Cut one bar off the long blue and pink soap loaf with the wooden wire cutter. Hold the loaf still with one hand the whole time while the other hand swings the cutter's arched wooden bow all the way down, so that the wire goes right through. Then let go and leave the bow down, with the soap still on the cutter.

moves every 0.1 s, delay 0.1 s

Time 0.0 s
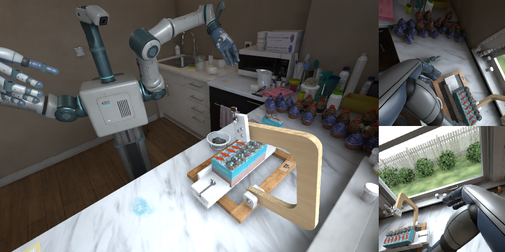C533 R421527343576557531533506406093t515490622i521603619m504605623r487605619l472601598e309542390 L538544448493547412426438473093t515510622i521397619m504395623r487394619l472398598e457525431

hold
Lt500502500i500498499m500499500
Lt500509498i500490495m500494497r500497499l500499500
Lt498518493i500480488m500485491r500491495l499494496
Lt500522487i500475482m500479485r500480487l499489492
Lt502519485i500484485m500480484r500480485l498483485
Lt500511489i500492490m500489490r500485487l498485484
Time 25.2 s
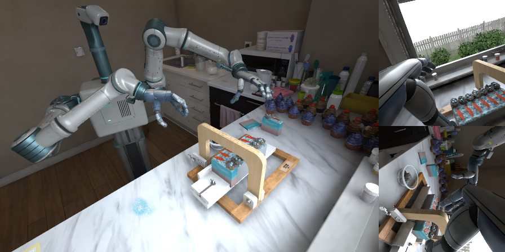C533 R481585391543574449583490555071t515505622i521590623m504590623r487591619l472591603e372581360 L549580405485582444441538571093t515529610i521377606m504376610r487375606l470381584e466519445

hold
hold
hold
hold
hold
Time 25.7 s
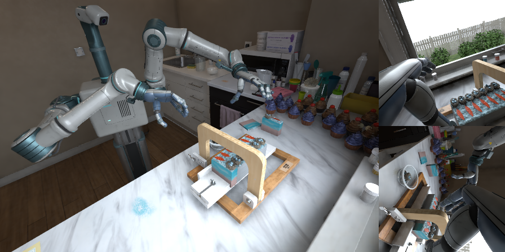C533 R481585391543574449583490555071t515505622i521590623m504590623r487591619l472591603e372581360 L549580405485582444441537571093t515529610i521377606m504376610r487375606l470381584e466519445

hold
hold
hold
hold
hold
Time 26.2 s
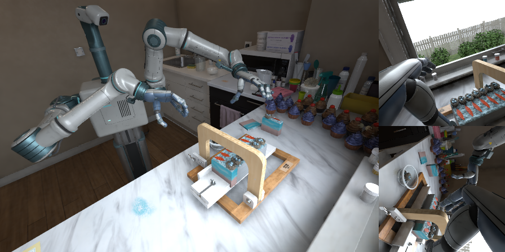C533 R481585391543574449583490555071t515505622i521590623m504590623r487591619l472591603e372581360 L549580405485582444441537571093t515529610i521377606m504376610r487375606l470381584e466519445

done
